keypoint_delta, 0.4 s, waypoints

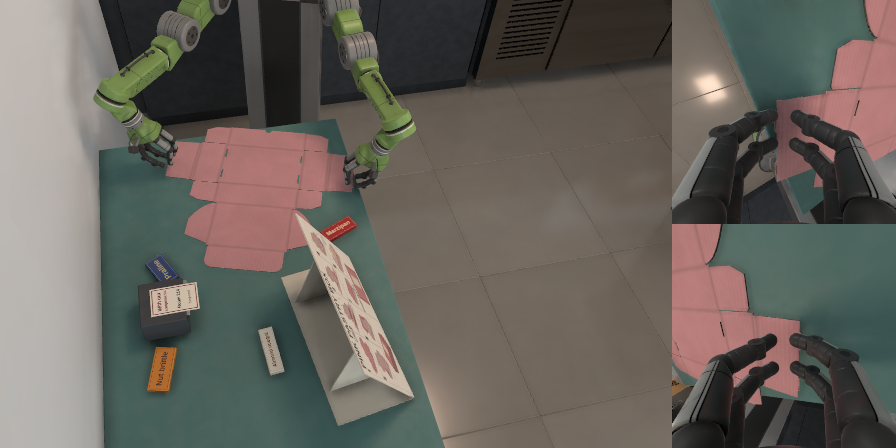R -437 1380 1256, 42 91 -3, -91 42 7, 13, tips 19 -15 147, 18 14 147, -18 14 147, -18 -14 146. L 111 1399 1215, -41 91 4, -91 -41 7, 13, tips 18 14 147, 18 -15 147, -18 -14 146, -18 14 146. Base. Camera 1428, 3 80 60, 100 -4 0

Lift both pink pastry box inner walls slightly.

R490535501507496498499501498t500500500i500500500m500501500r500500500 L501516500491495500498500499t500500499i500500500m500500500r500500500 B500500500
